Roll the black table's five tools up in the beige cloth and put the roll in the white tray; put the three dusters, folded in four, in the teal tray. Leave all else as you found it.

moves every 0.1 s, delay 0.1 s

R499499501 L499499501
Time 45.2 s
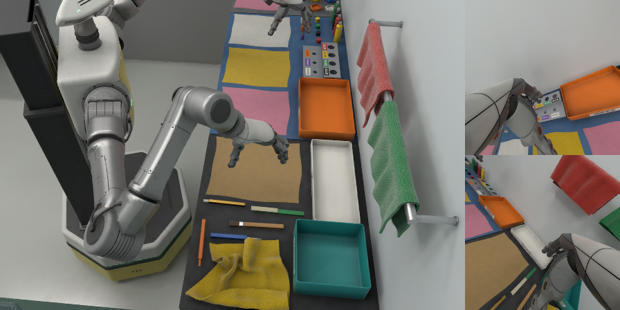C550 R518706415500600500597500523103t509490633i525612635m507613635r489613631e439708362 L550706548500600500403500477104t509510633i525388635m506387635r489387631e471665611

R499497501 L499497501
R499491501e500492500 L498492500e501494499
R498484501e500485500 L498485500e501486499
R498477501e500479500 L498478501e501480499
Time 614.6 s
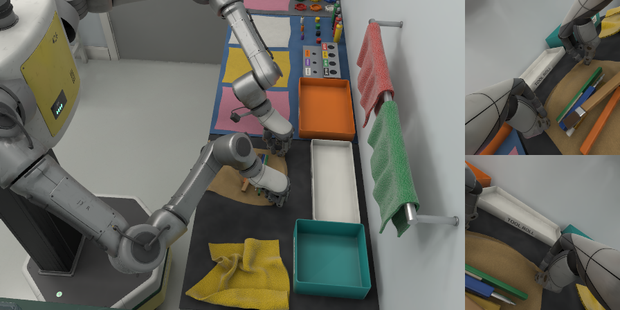C550 R534758419505600499595495470000t517541633i518558634m507547571r489545564e450716358 L538759463504600497414505550000t517459633i518441634m507452572r489455563e483659542

Li500502500
hold
Ri500499500 Lt499502500i499497500m500500502r500501502
Rt499500500i500500501m500500501 L499498499499499501500t499507501i499491501m499501506r500501505
Rr500500501 L500496499498498502500t498509501i498488501m499499505r500502507
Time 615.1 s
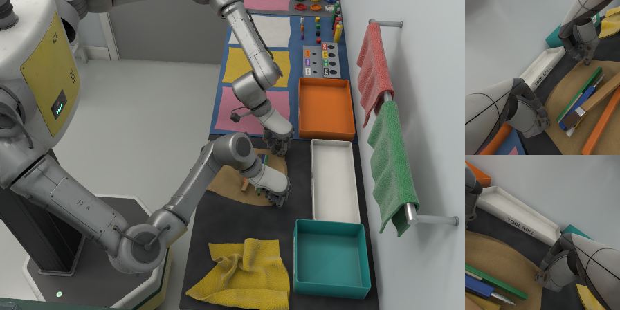C550 R534758419505600499595495470000t517541634i518559634m507547571r489545564e450716358 L538759463504600497414505550000t517460633i518441634m507452573r489455564e483659542

Rm500500503r500500502 L500494499498497502500i499491501m499499504r500501506
Rm500500503r500499503 L500493498498497502500m500500502
Rt500499500m500500503r500499503 L501494497497496503500
Ri500501500m500500503r500499503 L502496497495494504500t499504500i499495500m500501501
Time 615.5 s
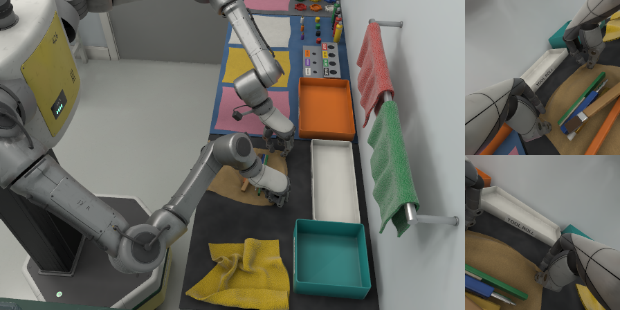C550 R534758419505600499595495470000t517541634i518559635m507547574r489545565e450716358 L538757463502600495412504547010t516468634i517431635m506452578r489457571e483658542

L503497496493492504500t499507500i500492500m500501501
Rm500500502r500500502 L503498495493491504500
L503498495493491504500i500496500e501506496
Rm500500501 L503498495493492504500e500505498
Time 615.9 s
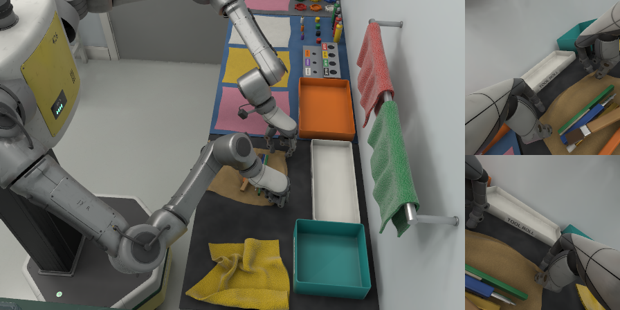C550 R534758419505600499595495470000t517540634i518560635m507547577r489544569e450716358 L540756460496599485406502535020t514474634i517424635m507453580r489457571e483660542

Rm500500501r500500501 L503500496494493503500e500507498
R499500500 L501502497496495502500
L500503499
L499503500499499500500
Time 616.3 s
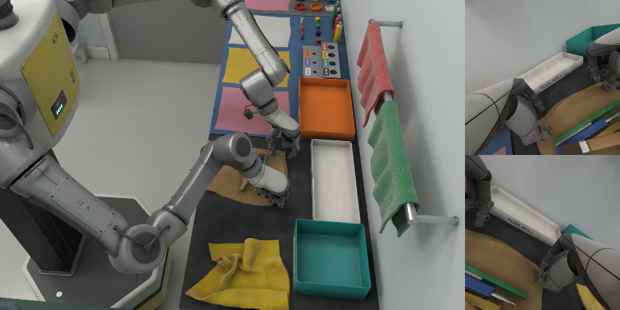C550 R534758419505600499595495470000t517540634i518560635m507547578r489544570e450716358 L542756459493597477404500527020t514475634i517424635m507453580r489457571e482662542

L498503500
Rm500500501 L499503499
L499503499
hold
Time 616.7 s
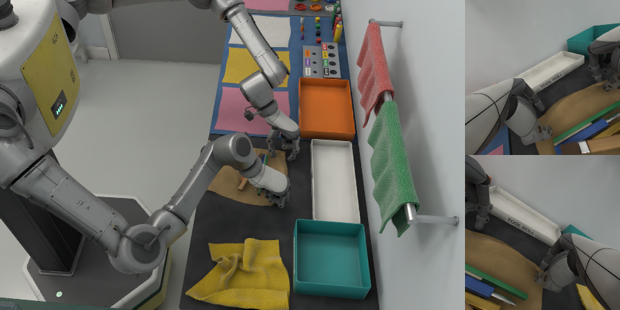C550 R534758419505600499595495470000t517540634i518560635m507547579r489544570e450716358 L542758459493597476403500526020t514475634i517424635m507453580r489457571e482664541

L498500500
hold
hold
hold
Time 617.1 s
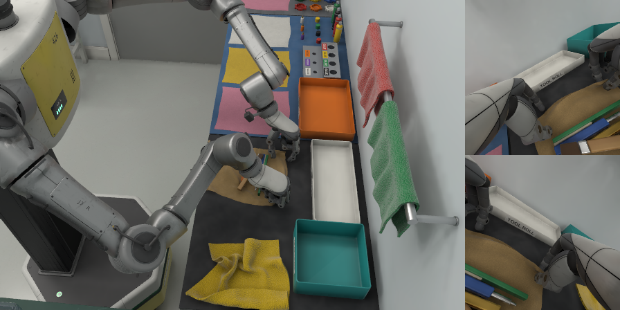C550 R534758419505600499595495470000t517540634i518560635m507547579r489544570e450716358 L542758459493597476404500526020t514475634i517424635m507453580r489457571e482664541

hold
hold
hold
hold
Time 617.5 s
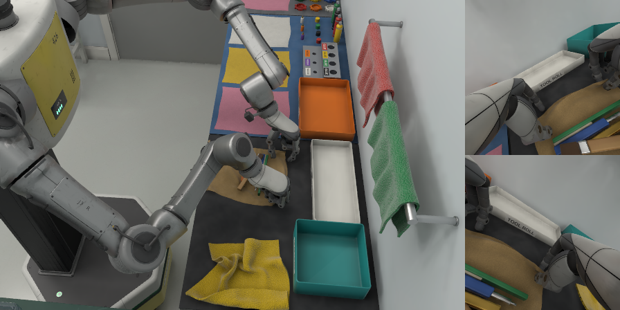C550 R534758419505600499595495470000t517540634i518560635m507547579r489544570e450716358 L542758459493597476403500526020t514475634i517424635m507453580r489457571e482664541

Lt500499500i499501500
L498499500t500496500i500502500
L497499500500500501500t501493499i501505499m500500497r500500497
Lt501497500i500502500m500500501r501500500
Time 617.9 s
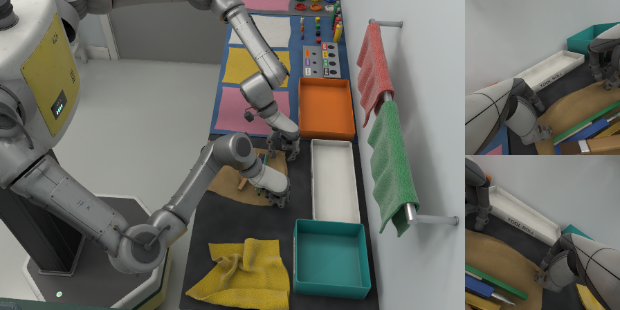C550 R534758419505600499595495470000t517540634i518560635m507547579r489544570e450716358 L541758459493597476404500526018t515473634i516425635m507453580r489457571e482664541

L498499500501500501500i499500500m500500501r500500501
L497499500t500497500i500502500m500499500r500499500
Lt500501500i499500500m500500501r500500501
L497499500t501497500i500504500
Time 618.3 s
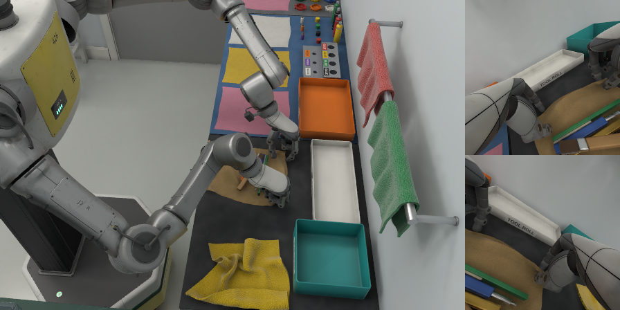C550 R534758419505600499595495470000t517540634i518560635m507547579r489544570e450716358 L541758459492597477403498526013t515469634i517427635m507453579r489456571e482663541

Lm500500501
L497499500t501496500i500504500
L497499500i500504500
Lt500497500i500504500
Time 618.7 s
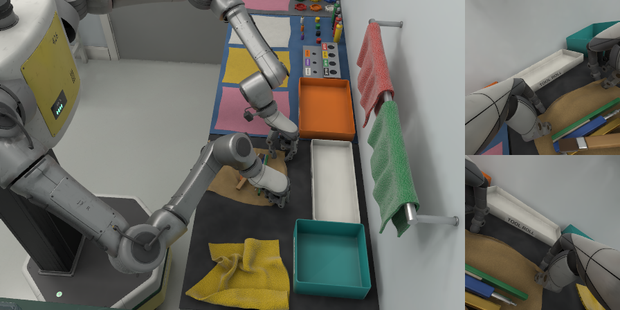C550 R534758419505600499595495470000t517540634i518560635m507547579r489544570e450716358 L540758459492597477404498526009t516467634i516430635m507453580r490457572e482663542

L497499500i500504500
Lt500497499i500503499m500500499r500500499
L497500500t500501500i500501500m500500501
Lt500498500i500503500
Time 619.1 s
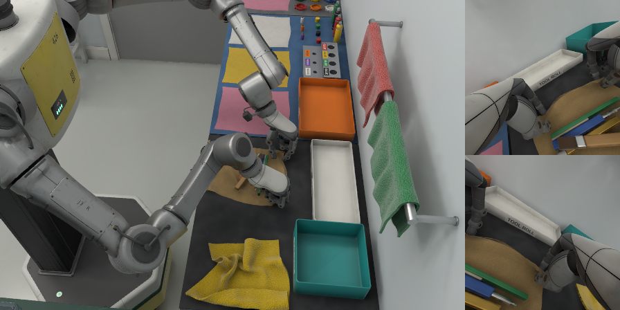C550 R534758419505600499595495470000t517540634i518560635m507547579r489544570e450716358 L540758459492597477404498526005t516464634i517434635m507453580r490457572e482663542

L498499500t500498500i500502500m500500499
Lt500496499i500504499m500500497r500500497
Lm500500496
Lm500500496r500500497
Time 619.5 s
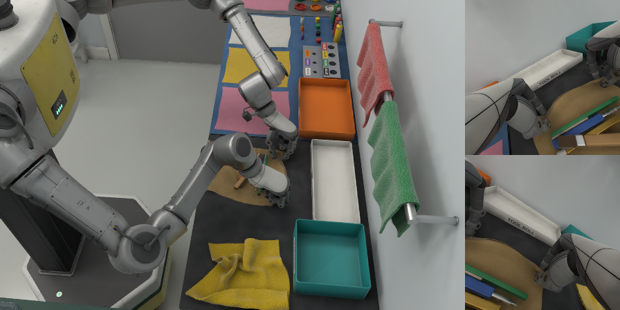C550 R534758419505600499595495470000t517540634i518560635m507547579r489544570e450716358 L540759459492597477403498526000t517461633i517438635m507453578r490457569e482663542

Li500501500m500500497r500499498
Lm500500497r500499498
hold
Lt500499500r499500498
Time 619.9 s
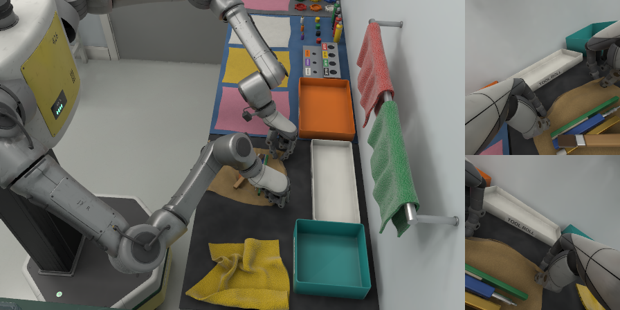C550 R534758419505600499595495470000t517540634i518560635m507547579r489544570e450716358 L540758459492597477403498526000t517460633i517439634m507453575r490456567e482663542

Lm500500499
hold
Li500501500
Lm500500499r500499500
